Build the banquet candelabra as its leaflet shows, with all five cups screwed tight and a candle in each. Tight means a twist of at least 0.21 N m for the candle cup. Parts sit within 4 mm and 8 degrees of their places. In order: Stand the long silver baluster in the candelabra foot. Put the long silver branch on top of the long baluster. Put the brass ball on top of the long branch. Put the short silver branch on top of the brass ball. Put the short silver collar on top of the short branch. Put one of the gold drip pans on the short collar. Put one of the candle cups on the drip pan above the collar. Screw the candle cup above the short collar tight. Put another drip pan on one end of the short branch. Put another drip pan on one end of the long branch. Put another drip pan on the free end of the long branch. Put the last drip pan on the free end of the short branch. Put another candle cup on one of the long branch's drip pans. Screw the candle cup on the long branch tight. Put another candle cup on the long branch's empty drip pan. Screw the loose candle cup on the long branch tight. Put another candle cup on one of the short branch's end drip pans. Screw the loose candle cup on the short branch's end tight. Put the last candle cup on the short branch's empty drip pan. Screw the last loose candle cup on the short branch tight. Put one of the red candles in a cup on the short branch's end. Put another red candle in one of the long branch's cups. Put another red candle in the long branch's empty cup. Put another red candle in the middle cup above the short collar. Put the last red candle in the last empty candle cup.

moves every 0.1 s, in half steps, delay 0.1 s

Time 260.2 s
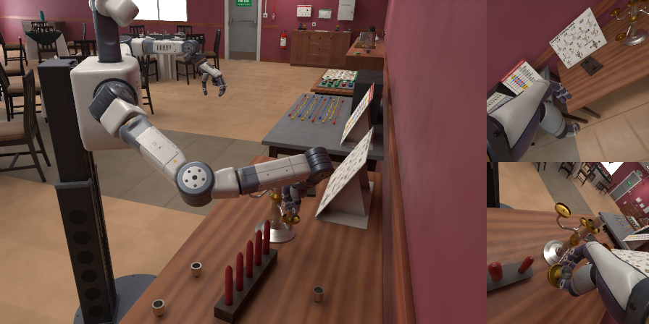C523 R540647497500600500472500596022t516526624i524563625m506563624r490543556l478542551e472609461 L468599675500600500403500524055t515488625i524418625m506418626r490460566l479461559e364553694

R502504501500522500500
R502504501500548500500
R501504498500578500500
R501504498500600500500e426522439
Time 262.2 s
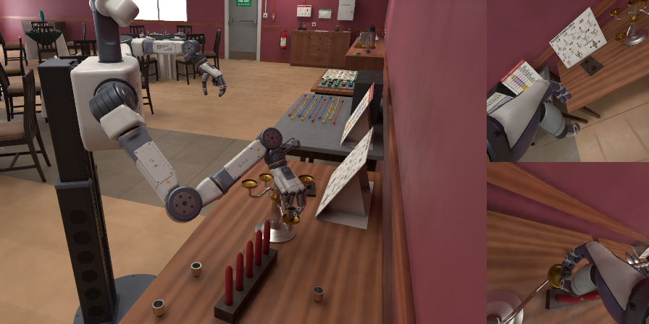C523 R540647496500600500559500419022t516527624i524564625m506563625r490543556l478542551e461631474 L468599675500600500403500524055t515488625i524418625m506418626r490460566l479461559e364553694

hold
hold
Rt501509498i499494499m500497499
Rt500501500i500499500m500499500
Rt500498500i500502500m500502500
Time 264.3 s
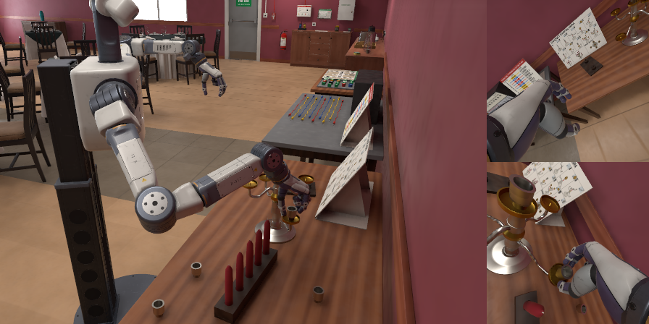C523 R540647496499600499582501557036t515521625i523572625m506572625r490541566l479539560e450617446 L468599675500600500403500524055t515488625i524418625m506418626r490460566l479461559e364553694

R503500499503390499500
R502500501503390499500
R501502503502392501500
R501502503500390500500
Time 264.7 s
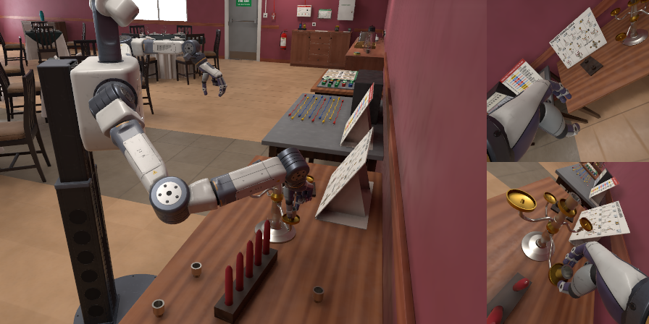C523 R540648496500600500518500598036t515521625i523572625m506572625r490541566l479539560e462613452 L468599675500600500403500524055t515488625i524418625m506418626r490460566l479461559e364553694

R500500500500390500500
R500498500500400500500t500506500i500495500m500495500
R499498502499422502500
R499500502499458502500t500506500i500495500m500495500e533472527
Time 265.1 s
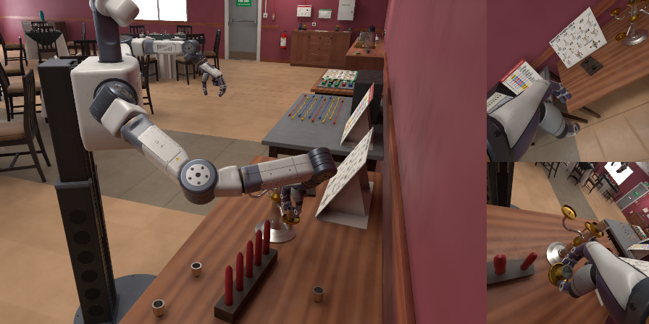C523 R540648497501600501450500587028t515525625i524568625m506568625r490541566l479539560e477606465 L468599675500600500403500524055t515488625i524418625m506418626r490460566l479461559e364553694

R500500500499506502500t500503499i500498499m500499499
R499500497499550502500t501513496i499495498m500495498r500500498l500500498
R498500499500584500500t502520494i499491498m500492497r500500497
R498500499500602500500t504525492i499489497m500490496l501500497e423530425
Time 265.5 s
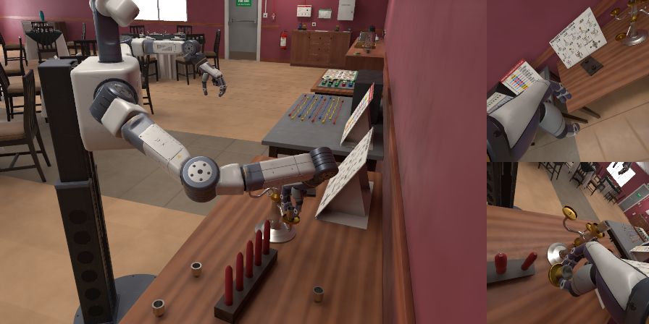C523 R540648496500600500475500597023t514528624i523566625m506565624r490541564l479539558e472608459 L468599675500600500403500524055t515488625i524418625m506418626r490460566l479461559e364553694

R498500499500608500500t505530488i498485495m499487495r500500497l501501497
R500500500500608500500t505528489i498486495m499488495r500500497
R499500502501608498500t505527491l500500498
R499498502501604498500t504523492i498487496m500489496r500500497l500500498
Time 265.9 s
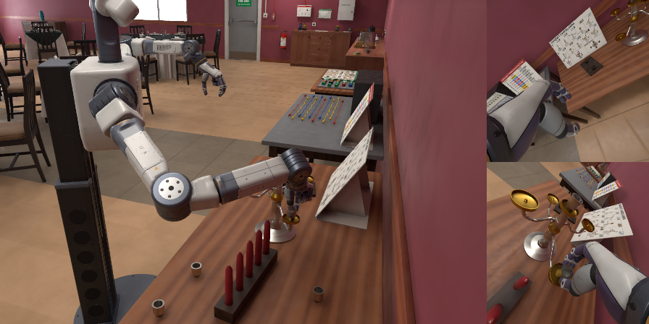C523 R540648496499600499550501587022t514529624i524566625m506565624r490540561l479540555e456611445 L468599675500600500403500524055t515488625i524418625m506418626r490460566l479461559e364553694

R499500502501602498500t504521493i498489497m500491497l500500498
R501500503501600498500t504518495i498491498m500492498r500501497l500501498
R501500503498602499500t504516495m500493498l500501498
R501500503498602499500t503514496i499491498m500494498
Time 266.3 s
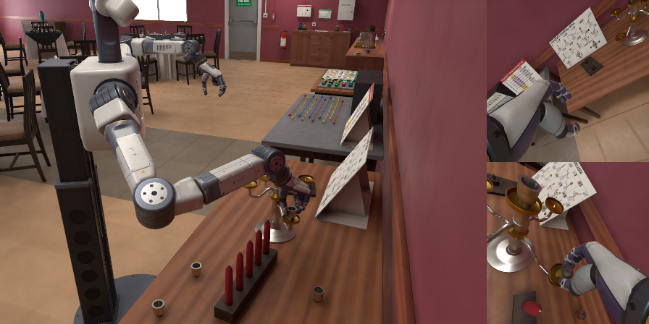C523 R540648496499600500595501531022t515528624i523566625m506565625r490541558l479540552e450613442 L468599675500600500403500524055t515488625i524418625m506418626r490460566l479461559e364553694

R501500503500606500500t503513496i499493498m500495498r499501498l500501499
R502500501500608500500t503512497l500501499
R502500501498610499500
R502500501497606501500t503515496i499492498m500495498r500501499
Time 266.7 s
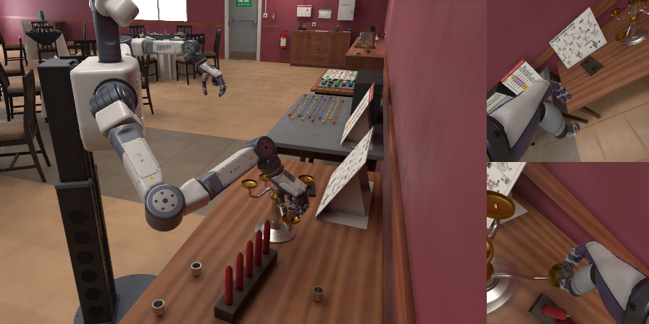C523 R540648496500600501590500457023t515527624i523566625m506565624r490542556l478542551e456622455 L468599675500600500403500524055t515488625i524418625m506418626r490460566l479461559e364553694

R502500501497590501500t503517495m500494498
R502500501497562501500t502513497i499494499m500496499r500501500
R502500501499514502500t501504499i500498499m500498499r500499500
R502500501499468502500t501499500i500501500m500501500
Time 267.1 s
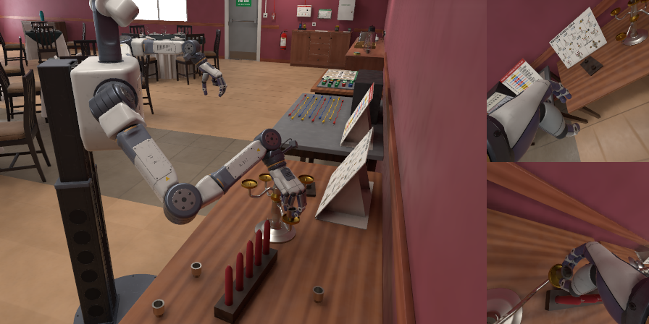C523 R540648497500600500565500424023t514527624i523566625m506565625r490542556l478542551e462626466 L468599675500600500403500524055t515488625i524418625m506418626r490460566l479461559e364553694

R501500498499428502500t501497500i500503500m500503500
R500500500500404500500t500495500i500505500m500505500
R500500500500394500500i500504500e453456411
R498500499500392500500t500497500i500502500r500500501
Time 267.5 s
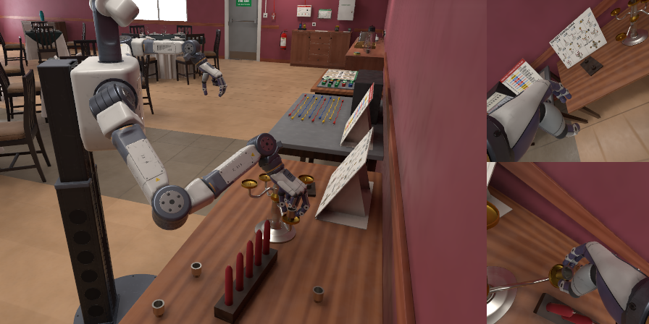C523 R540648497500600500597500475033t515522624i523570625m506569624r490542556l478542551e454620451 L468599675500600500403500524055t515488625i524418625m506418626r490460566l479461559e364553694

R499500497500394500500t500499500i500501500m500502500r500499504l500499501
R501500498503396499500r500499503l501498505
R500500500503398499500i500501500m500501501r500499506l500499504e500448464
R500500500503402499500m500501501l500499503e517442475
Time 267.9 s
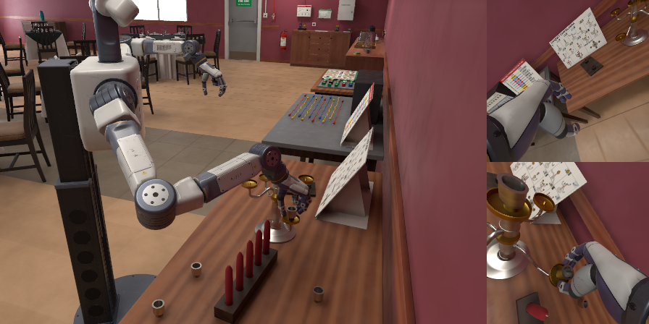C523 R540648497499600499588501548035t515521624i523571625m506571625r490540560l478540555e451610441 L468599675500600500403500524055t515488625i524418625m506418626r490460566l479461559e364553694

R502498497501404498500l501498503
R502498497500404500500r500500502l501499503
R502500501502398501500r500500502
R502500501502396501500r500500502
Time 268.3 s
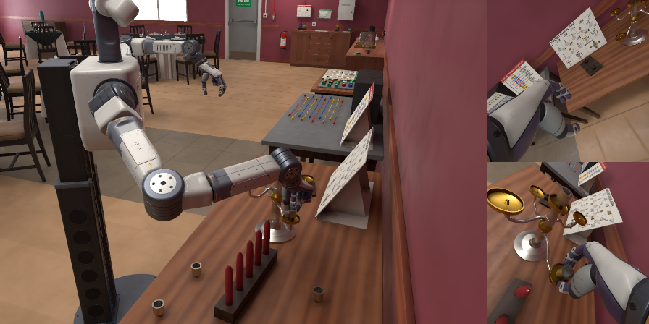C523 R540648496500600499536501593036t515521624i523572625m506572625r490540564l479539558e459606444 L468599675500600500403500524055t515488625i524418625m506418626r490460566l479461559e364553694

R502500501502392501500r500500502l500500502
R500500500500390500500
R500498500500400500500t500505500i500496500m500495500
R500498500499422502500
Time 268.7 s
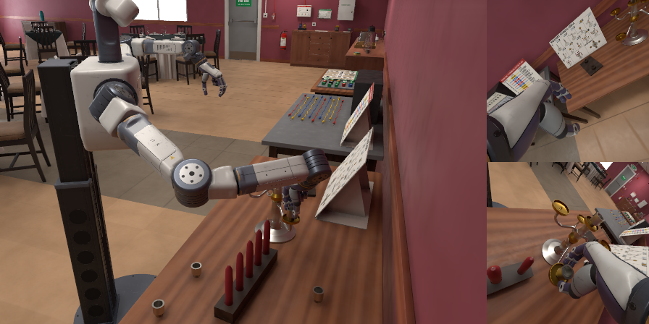C523 R540648497501600501462499593034t515522624i523571625m506571626r490540566l479539560e474604459 L468599675500600500403500524055t515488625i524418625m506418626r490460566l479461559e364553694

R500498500497458501500m500495500
R498500499497504501500t500504500i500496500m500497500
R498502499497548501500t501506499i500498500m500497499r500500499l500500499e467512459
R499502497499584502500t502517495i499493498m500493497r500500497l501501498
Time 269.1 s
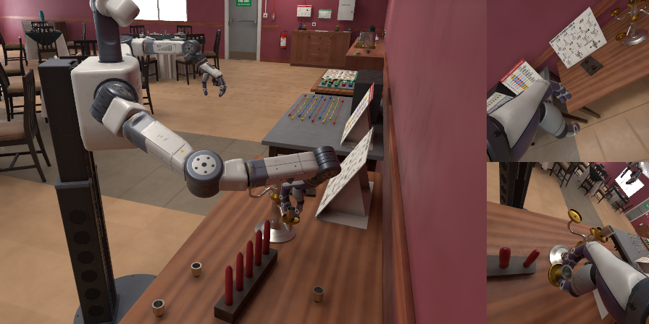C523 R540648497500600500459500591025t514526624i524566625m506566625r490540566l479539560e475603460 L468599675500600500403500524055t515488625i524418625m506418626r490460566l479461559e364553694

R498500499500602500500t503527490i498489496m499488494l501500497
R498498499500610500500t504528490i498487496m499487495r500500497l501501497
R500498500501608498500i498486496m500486495r500500497
R500498500501604498500t504526491m500487495r500500497l500500498
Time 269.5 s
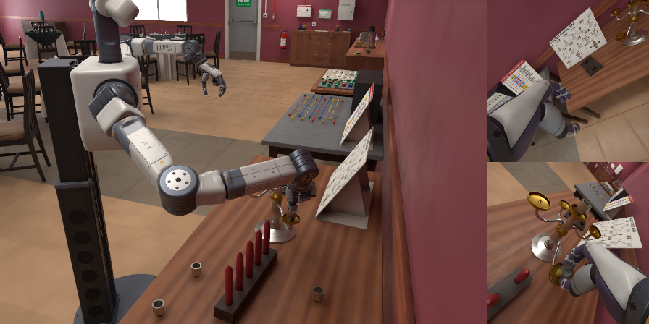C523 R540648496499600499532501595021t514529624i523566625m506564625r490540562l479540556e460606445 L468599675500600500403500524055t515488625i524418625m506418626r490460566l479461559e364553694

R499498502501600498500t503523492i499488497m500489496r500500497l500500498
R499498502501596498500t503520493i499491497m500491496r500500497l500500498
R499498502501592498500t502515495i499493498m500493497l500501498
R501498503501592498500t502512497i499495499m500494498r500501498l500501498e488520504
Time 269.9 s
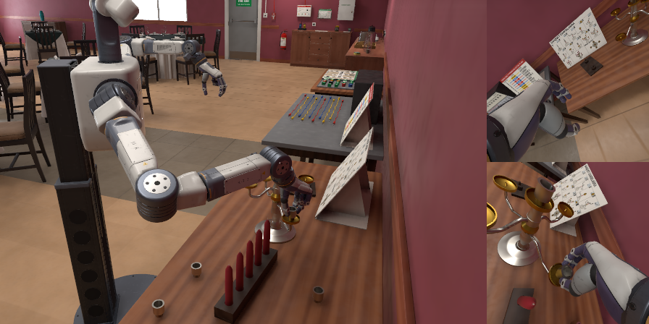C523 R540648496499600500585501552022t514529624i524566625m506565625r490540559l479540554e451605438 L468599675500600500403500524055t515488625i524418625m506418626r490460566l479461559e364553694

R501498503500596500500t502510497m500495498r500501498l500501498
R502498501500602500500
R502500501498608499500r500501499l500501499
R502498501498610499500t503512497m500494498l500501499
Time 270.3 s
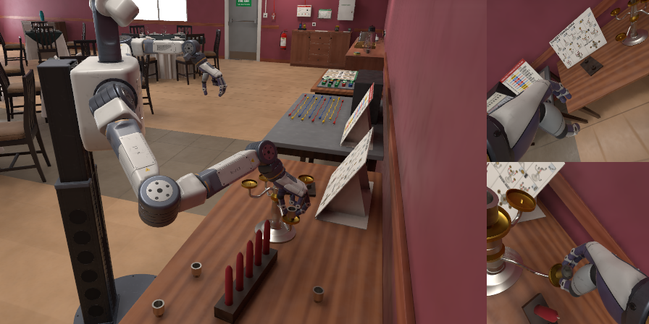C523 R540648496500600501599501483023t514528624i524566625m506565625r490541557l478541552e454613445 L468599675500600500403500524055t515488625i524418625m506418626r490460566l479461559e364553694

R502498501498610499500t503516496i499493498m500493498r499501499
R502498501497582501500t504519495i498492497m500492497r499501499
R502498501497542501500r499501499
Ri499492498m499491497
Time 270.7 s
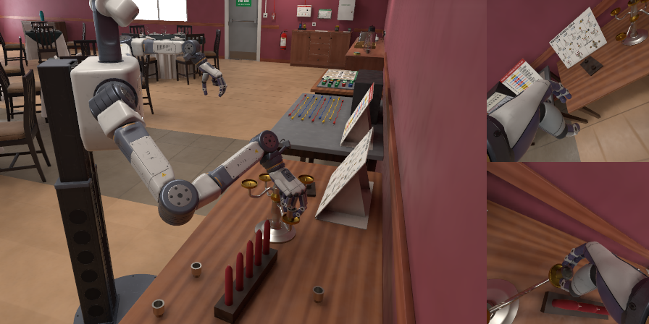C523 R540648497500600500574500433022t514528624i523565625m506564625r490542556l478542551e461620458 L468599675500600500403500524055t515488625i524418625m506418626r490460566l479461559e364553694

Rt504518495r500501500
hold
R502498501500504500500t503516496i499493498m500493498
R502498501500524500500t503514496m501494498
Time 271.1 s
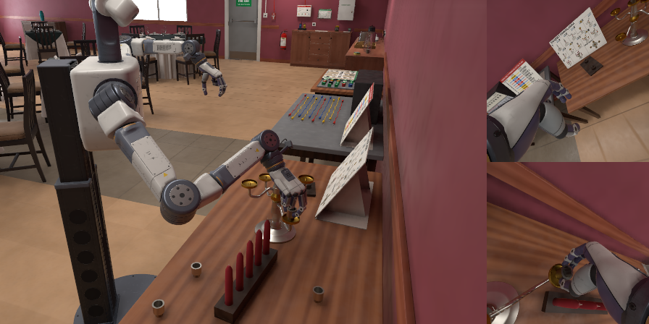C523 R540648496500600500573500431022t514528624i524565625m505564625r490543556l478542551e462621459 L468599675500600500403500524055t515488625i524418625m506418626r490460566l479461559e364553694

R502498501500538500500t503513497i499495498m501495498e522504532
R502498501500530500500t503511497m500496498
Rt503510498i499496499
hold
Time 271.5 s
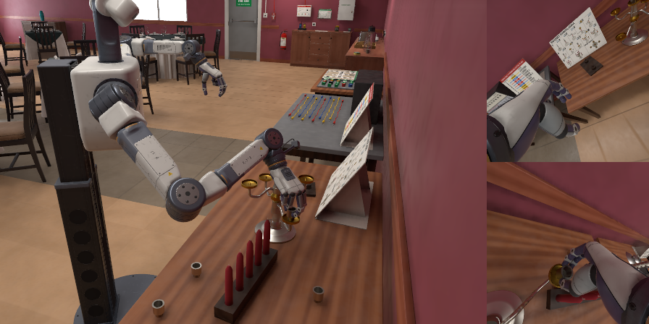C523 R540648497500600500559500419023t514527624i524565625m506565625r490543556l478542551e464621463 L468599675500600500403500524055t515488625i524418625m506418626r490460566l479461559e364553694

Rt503513497i499494499m500494498
hold
R502500501500486500500t502506499i499497499m500497499
R503500499500464500500t500499500i500501500m500501500
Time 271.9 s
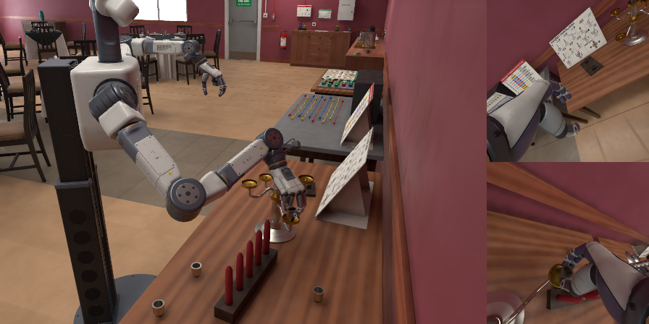C523 R540648497500600500561500421023t514527624i524565625m506564625r490543556l478542551e464621463 L468599675500600500403500524055t515488625i524418625m506418626r490460566l479461559e364553694

R503500499500436500500t500497500i500503500m500503500
R503500499500408500500t500496500i500505500m500505500
R499502497500394500500t500496500i500505500m500506500r500499502l500499502
R497500498500390500500r500497504l501498503e453444419
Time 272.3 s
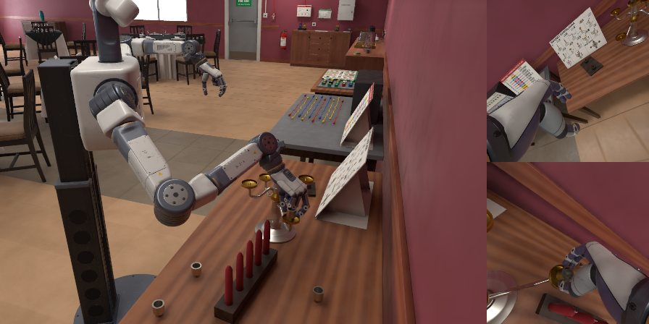C523 R541648496500600500595500469032t515522625i524570625m506569625r490543557l478542551e456616449 L468599675500600500403500524055t515488625i524418625m506418626r490460566l479461559e364553694

R497500501500390500500i500502500r500498506l501498506
R500500500500390500500r500499503l500500504e479438448
R500500500503396499500t500501500r500500502l500500503e497436462
R501498498503404499500r500500502l500500502e510446478
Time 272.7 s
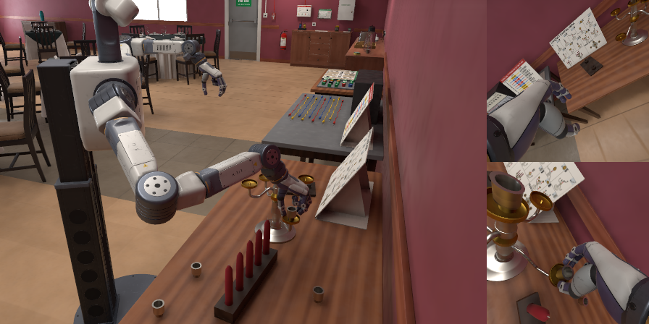C523 R540648497499600499590501544036t515521625i524572625m506572625r490540562l478540557e452603438 L468599675500600500403500524055t515488625i524418625m506418626r490460566l479461559e364553694

R501498496503408499500
R501500498503406499500r500500502
R500500500502404501500r500500502l500500501
R502500501502400501500r500500502
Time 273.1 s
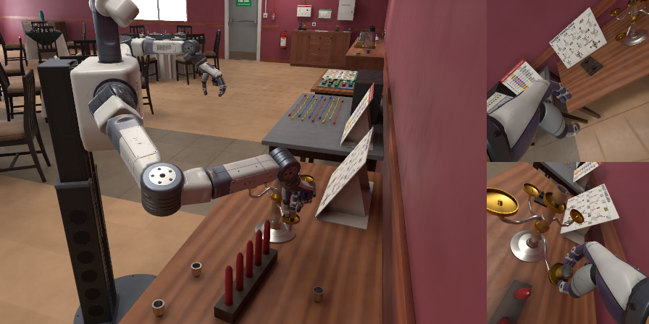C523 R540648496500600499543501590035t515522625i524572625m506572625r490540564l478540558e458601441 L468599675500600500403500524055t515488625i524418625m506418626r490460566l479461559e364553694

R502500501500392500500r500500502
R499502502500388500500
R499500502499388502500t500503500i500498500m500497500l501499501
R499498502499404502500t500506500i500496500m500495500
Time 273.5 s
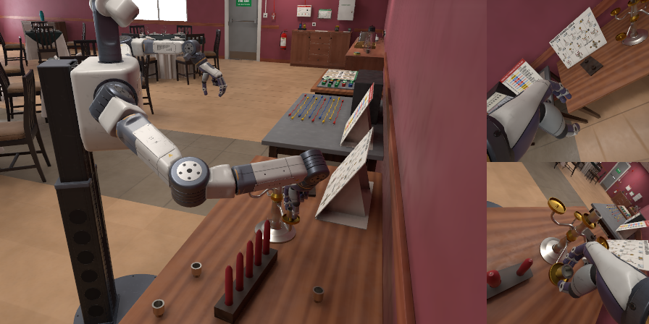C523 R540648496500600501467500594034t515523625i524571625m506571625r490540566l478540559e474602457 L468599675500600500403500524055t515488625i524418625m506418626r490460566l479461559e364553694

R500498500497426501500i500496500m500495500
R499500497497472501500t500504500i500496500m500495500
R499500497497520501500t500502499i500501500m500499499
R499502497499564502500t501515496i499494499m500494498r500500498l500500498e457512445
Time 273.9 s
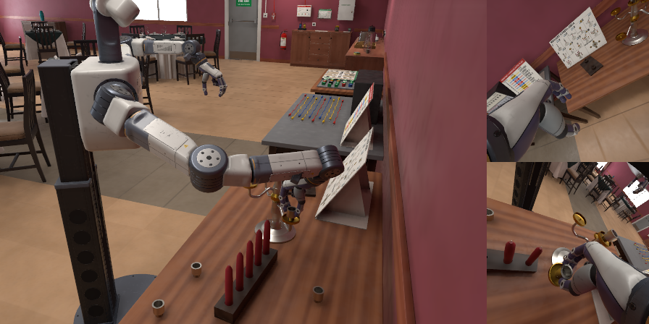C523 R540648497500600500445500584026t515527625i524568625m506566625r490540566l479539560e479600463 L468599675500600500403500524055t515488625i524418625m506418626r490460566l479461559e364553694

R499502497500594500500t503526491i498489497m500489495r500500497
R498500499500608500500t504528490i498487496m500487495l501500497
R497498501500612500500t505526491i498487496r500500497l501501497
R497498501501608498500t505523492r500500497
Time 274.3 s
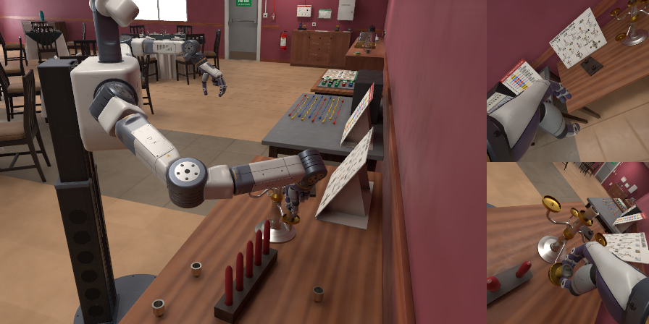C523 R540648496500600499514501599021t513530624i523567625m506565624r490540563l479539557e464603447 L468599675500600500403500524055t515488625i524418625m506418626r490460566l479461559e364553694

R497498501501604498500t505522493i499489497m499490496r500500497l500500498
R499500502501598498500t505519494i499491498m499492497r500500497l500500498
R499500502501592498500t505517495i499492498l500500498
R501498503501586498500t504514496i499493498m500495498r500501497l500501498
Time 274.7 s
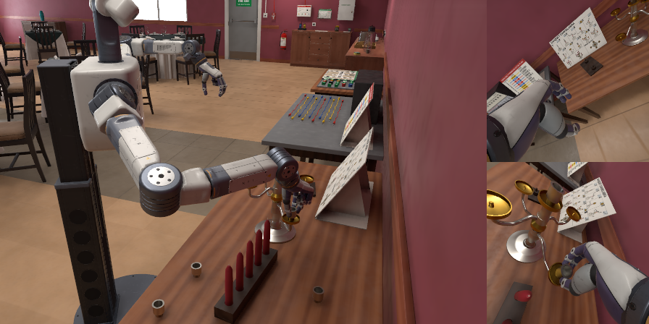C523 R540648496500600499575501566021t514530624i524567625m505564624r490540559l479540554e453600437 L468599675500600500403500524055t515488625i524418625m506418626r490460566l479461559e364553694

R499500504501588498500t504513496l500501498
R499500504501592498500t503512497i499494499m501496499r500501498
R502500504500596500500r500501498l500501499
R502500504500604500500t504514496i499493498l500501499
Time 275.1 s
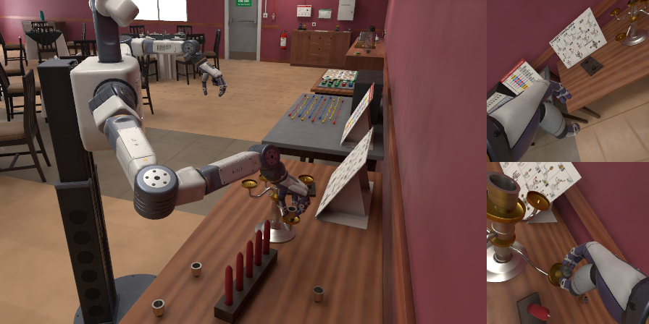C523 R540648496499600500600501508022t514529624i524567625m506564625r490541557l478541552e453603439 L468599675500600500403500524055t515488625i524418625m506418626r490460566l479461559e364553694

R502500504498610499500t504513496r500501499
R505500503498614499500t504512497i499495499m500497499r499502499
R505500503498602499500
R505498503498580499500t505515496i499495499m500497499
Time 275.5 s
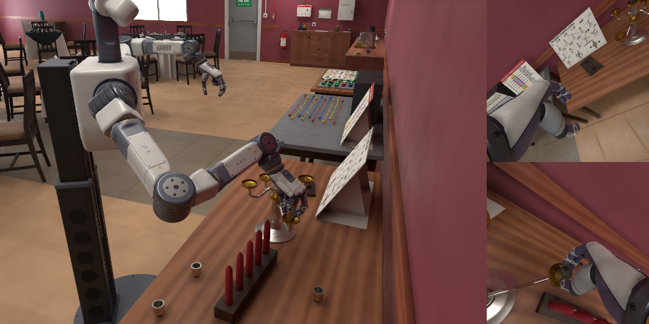C523 R540648496500600501577501436022t514528624i524566625m506564624r490543556l478542551e462614453 L468599675500600500403500524055t515488625i524418625m506418626r490460566l479461559e364553694

R503498502498544499500t503508498i499497499m500498499
R504500501498496499500t500501500i500499500m500499500r500499500
R504500501498450499500t500498500i500502500m500502500
R504500501498416499500t501496500i500504500m500504500
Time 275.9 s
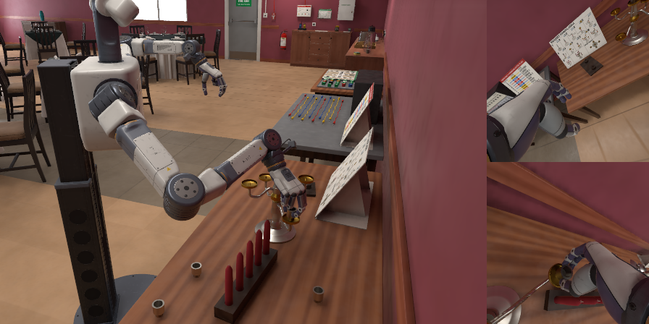C523 R540648496500600500575500434025t513526624i524566625m506565625r490542556l478542551e463615454 L468599675500600500403500524055t515488625i524418625m506418626r490460566l479461559e364553694

R502500501500396500500t501495500i500506500m500506500r500500502l500499501e452452420
R500500500500390500500t501496500i500504500m500506500r500499504l501498503
R498498499501392498500r501497504l501498506
R500498500501396498500t501500500r500499506l501499503e473444453
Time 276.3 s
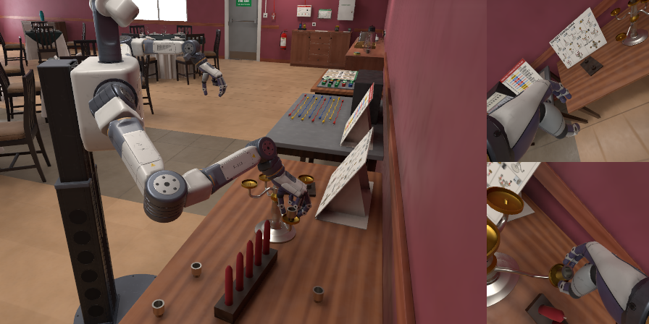C523 R540648497499600499600501504036t514521624i524572625m506571625r490541559l479540554e454605440 L468599675500600500403500524055t515488625i524418625m506418626r490460566l479461559e364553694

R501498498503402499500l500500502e492438466
R504498498503408499500r500500503l500500502e503448481
R502498497501416498500r500500502
R501500498501416498500r500500502
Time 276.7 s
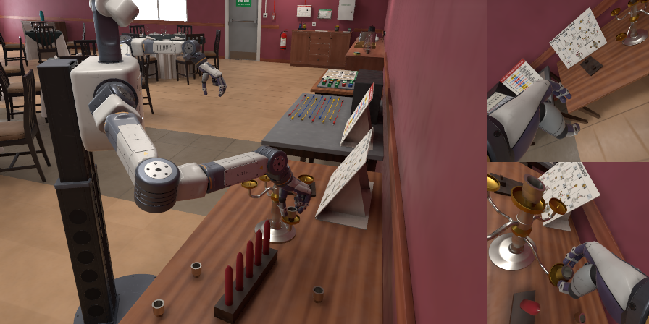C523 R540648496500600499576501565035t515522624i524572625m506572625r490540564l478539557e454595436 L468599675500600500403500524055t515488625i524418625m506418626r490460566l479461559e364553694

R500500500502412501500r500500502l500500502
R502500501502406501500
R502500501500400500500
R502500501500394500500l501500501
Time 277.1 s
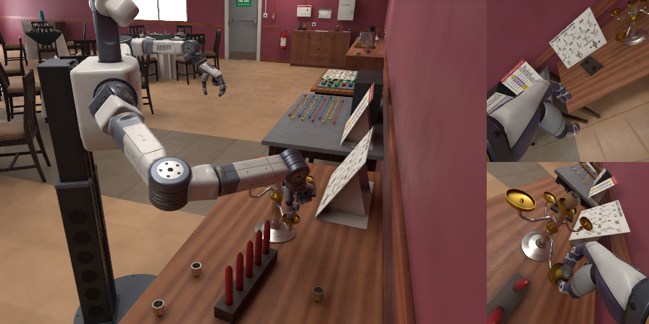C523 R540648496500600500519500598035t515522624i524572625m506572625r490540566l478539559e463599444 L468599675500600500403500524055t515488625i524418625m506418626r490460566l479461559e364553694

R502500501500390500500
R499500502500392500500t500505500i500496500m500496500
R499500502497410501500
R500498500497438501500t500505500i500496500
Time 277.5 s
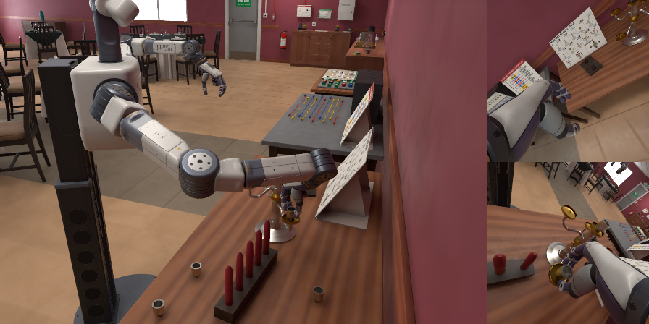C523 R540648497500600501448499586029t515525624i524569625m506569625r490540566l479539560e478598461 L468599675500600500403500524055t515488625i524418625m506418626r490460566l479461559e364553694

R499498497497486501500t500504500i500496500m500496500e512488511
R499500497497534501500t500503499i500499500m501500500
R499502497497574501500t501514496i499495498m500495498r500500498l500500498
R499502497500598500500t503524492i498489497m500491497r500500497
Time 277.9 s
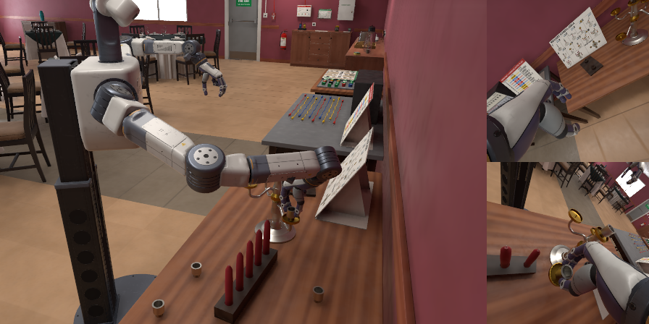C523 R540648496500600499462500592024t514528624i524567625m506567624r490540566l479539559e475598457 L468599675500600500403500524055t515488625i524418625m506418626r490460566l479461559e364553694

R498500499501610498500t504530488i498485495m499487495l501500497
R500498500501612498500t505530488i498484495m499487495r500500497e419492415
R500498500501604498500i497483494m499486494r500500497l501500498
R499498502501596498500t504528489i497484495m500487495r500500497l500500498
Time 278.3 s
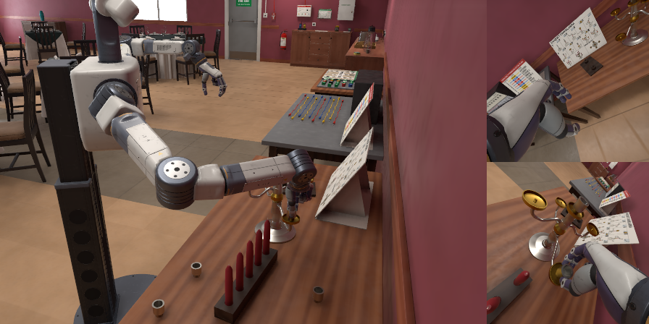C523 R540648496500600499538501593021t515530624i524566625m505565624r490540562l479539556e460598441 L468599675500600500403500524055t515488625i524418625m506418626r490460566l479461559e364553694

R501498503501590498500t503522492i498486496m500490496r500500497l500500498
R502500501501586498500i498488497m500491497r500500497l500500498
R502500501501584498500t503519494i498491498m500493498l500501498
R502500501500586500500t502517495i498492498m500495498r500501498l500501498
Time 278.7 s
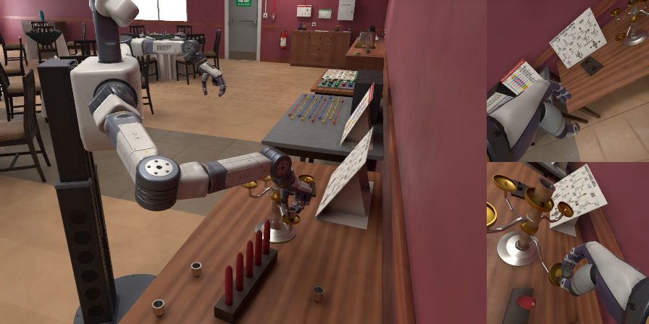C523 R540648496500600500585500553022t515529624i524566625m506565624r490540559l479540553e453595435 L468599675500600500403500524055t515488625i524418625m506418626r490460566l479461559e364553694

R502500501500590500500t502514496i499492498m500495498l500501498e504526512
R503500502500594500500t502512497i499493498m500496499
R503500499500602500500m500497499r499501499l500501499
R503500499500610500500l500501499
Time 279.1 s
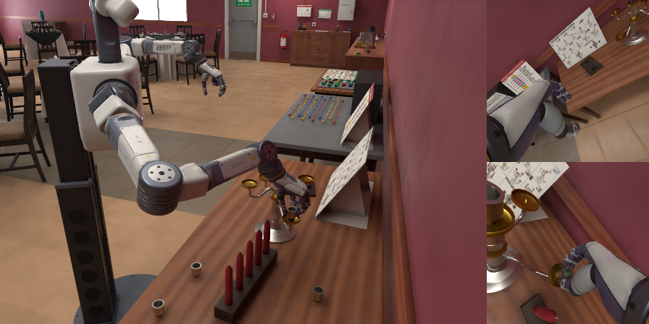C523 R540648496500600501599500489023t514528624i524566625m506565624r490541557l478541552e456601440 L468599675500600500403500524055t515488625i524418625m506418626r490460566l479461559e364553694

R503500499500612500500t503514496m500496498r500501499
R503500499497604501500t503515496i499493498r500502499
R503500499497582501500e549528571
R503500499499556502500t504518495i499493498m500495498
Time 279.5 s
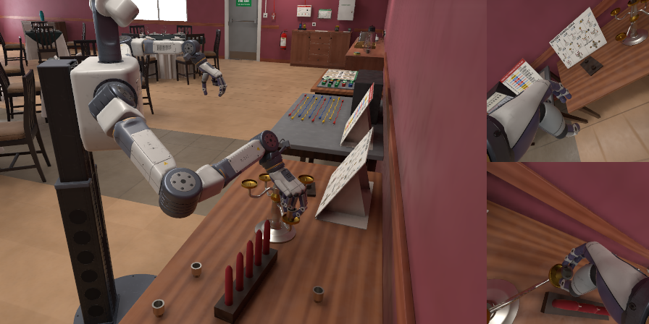C523 R540648497501600501568500427022t514528624i524565625m506565624r490543556l478542551e466610454 L468599675500600500403500524055t515488625i524418625m506418626r490460566l479461559e364553694

R501500498499526502500i499492498
hold
hold
R503500499499478502500t504514496i499494498m500496498
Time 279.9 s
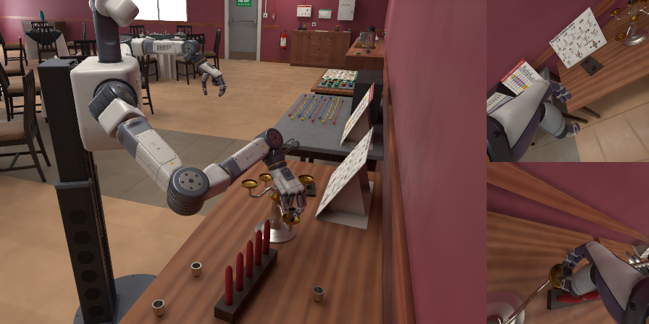C523 R540648497501600500559500419022t514528624i524565625m506565624r490543556l478542551e467611457 L468599675500600500403500524055t515488625i524418625m506418626r490460566l479461559e364553694

R503500499499452502500t501506499i499498500m500498500
R502500497499424502500t500499500i500501500m500501500
R501502498499402502500t499497500i500503500m500503500
R501502498499390502500t499496500i500505500m500505500e449446425
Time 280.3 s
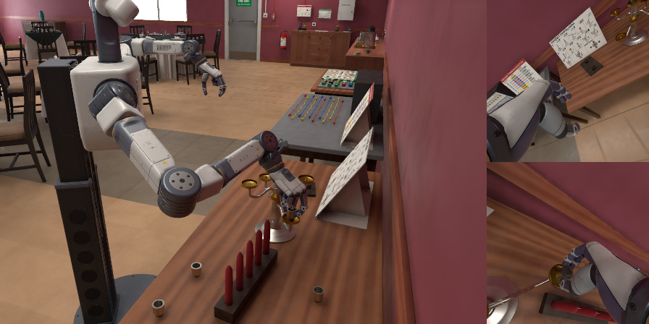C523 R540648497501600500591500457026t515525624i524566625m506566624r490543556l478542551e460606446 L468599675500600500403500524055t515488625i524418625m506418626r490460566l479461559e364553694

R499502497499388502500
R499500497500396500500m500502500
R498500499502404501500t501498500i500501500m500501500r500499502l500499501e480454468
R499500497502410501500t501499500i500501500m501501501r500498506l501498505
